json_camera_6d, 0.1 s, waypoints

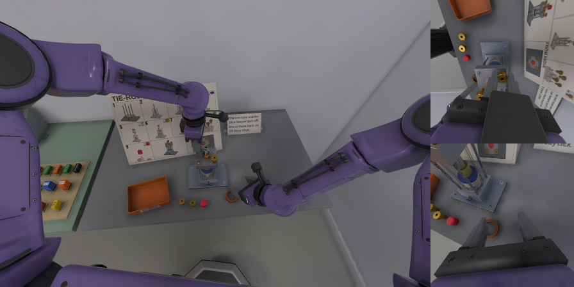R 97 157 680, -39 1 92, 82 -45 35, 65. L -62 6 641, 0 62 78, 12 -78 62, 22. Base. Head 6 51. Camera 685, 0 -62 -78
{"right": {"position": [0.097, 0.157, 0.680], "rotation": [-0.422, -0.892, -0.165, 0.818, -0.453, 0.354], "gripper": 0.065}, "left": {"position": [-0.062, 0.006, 0.641], "rotation": [-0.993, -0.095, 0.075, 0.121, -0.778, 0.616], "gripper": 0.022}, "base": [0.000, 0.000, 0.000], "head": [0.102, 0.899]}

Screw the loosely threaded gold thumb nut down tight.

{"right": {"position": [0.097, 0.157, 0.679], "rotation": [-0.424, -0.890, -0.169, 0.813, -0.457, 0.361], "gripper": 0.065}, "left": {"position": [-0.062, 0.007, 0.641], "rotation": [-0.605, -0.623, 0.497, 0.797, -0.473, 0.377], "gripper": 0.000}, "base": [0.000, 0.000, 0.000], "head": [0.099, 0.894]}
